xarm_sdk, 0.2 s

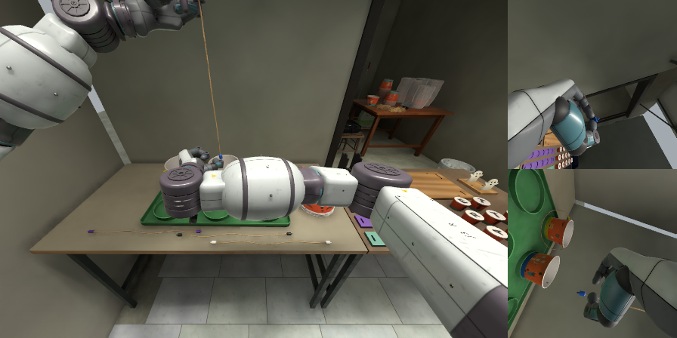R 728 142 1109, 84 -49 -25, 53 84 12, 10, tips 24 37 133, 26 80 135, 8 54 93. L 768 123 1523, -24 -94 25, -95 28 12, 0, tips 25 -44 133, 28 -69 136, 9 -56 79. Base. Head 0 35. Camera 223 0 1412, 82 0 -57, 0 -100 0
right.set_servo_cartesian([727.8, 141.6, 1108.9, 154.9, 73.9, 123.7])
right.set_gripper_position(71)
right.move_thumb(24.2, 36.7, 133.0)
right.move_index(26.1, 79.8, 135.4)
right.move_middle(8.4, 54.2, 92.7)
left.set_servo_cartesian([768.1, 123.3, 1523.0, 26.2, -73.8, 48.3])
left.set_gripper_position(0)
left.move_thumb(24.8, -44.1, 133.4)
left.move_index(27.7, -69.0, 135.7)
left.move_middle(8.6, -56.0, 78.8)
base.move(0.0, 0.0, 0.0)
head.move(0.1, 35.0)

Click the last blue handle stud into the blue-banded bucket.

right.move_thumb(24.3, 36.5, 133.4)
right.move_index(25.7, 79.9, 135.8)
right.move_middle(8.4, 54.9, 92.2)
left.set_servo_cartesian([768.1, 123.0, 1523.0, 26.2, -73.8, 48.3])
left.move_thumb(25.6, -48.5, 131.2)
left.move_index(28.3, -64.4, 133.6)
left.move_middle(8.6, -56.0, 78.7)
base.move(-0.1, 0.0, 0.0)
